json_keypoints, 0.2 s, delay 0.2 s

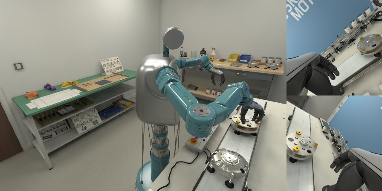R 458 -282 288, 8 2 -100, 97 24 8, 47, tips 15 16 124, 24 78 126, 6 78 125. L 454 204 315, 16 -8 -98, -89 42 -18, 26, tips 15 -26 125, 24 -67 125, 6 -67 125. Base. Camera 17 -984 739, -13 90 -41, 99 12 -4
{"right": {"points": [449.5, -284.6, 408.0, 426.3, -289.8, 285.7, 490.7, -273.8, 291.0], "thumb": [14.9, 16.3, 124.4], "index": [24.0, 78.0, 125.6], "middle": [6.5, 77.7, 125.4]}, "left": {"points": [434.7, 213.4, 432.9, 433.1, 213.8, 310.7, 474.1, 194.4, 318.8], "thumb": [14.8, -26.2, 124.6], "index": [23.6, -67.3, 125.3], "middle": [6.5, -67.3, 125.2]}, "base": [0.0, 0.0, 0.000]}

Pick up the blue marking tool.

{"right": {"points": [473.2, -371.8, 374.3, 432.2, -373.3, 256.2, 502.1, -373.8, 252.7], "thumb": [15.0, 14.2, 124.3], "index": [24.0, 79.7, 125.5], "middle": [6.4, 78.9, 125.3]}, "left": {"points": [434.9, 213.6, 432.7, 433.2, 214.0, 310.5, 474.1, 194.7, 318.6], "thumb": [14.6, -26.4, 124.6], "index": [23.6, -67.6, 126.0], "middle": [6.7, -66.8, 125.3]}, "base": [0.0, 0.2, 0.000]}
